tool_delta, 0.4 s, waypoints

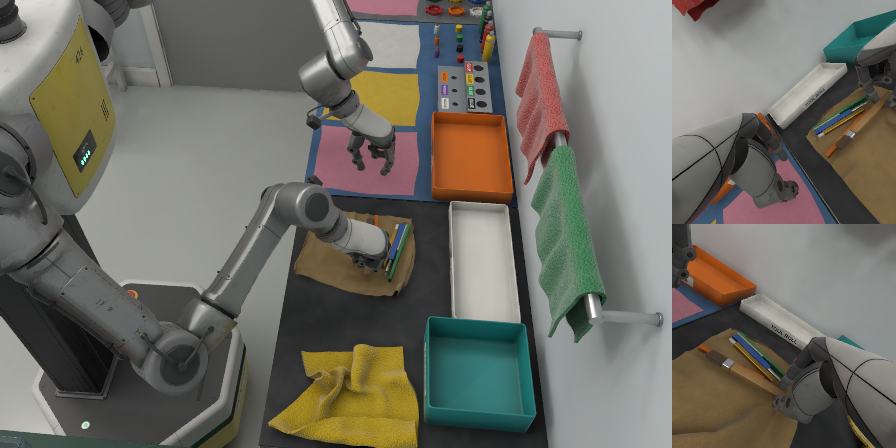R 59 999 735, 3 100 8, 100 -3 -9, 0, tips 17 39 134, 17 62 135, 7 49 68, -11 47 60. L 75 944 948, 2 100 -1, -96 2 26, 19, tips 14 -26 134, 17 -75 136, 7 -47 80, -11 -43 71. Base. Camera 1036, 0 77 64, 100 0 0

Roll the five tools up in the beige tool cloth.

R498499505500500500499t502520493i504479491m500500501r500500500 L500500500t500500500i500500500m500500499r500500500 B500500500
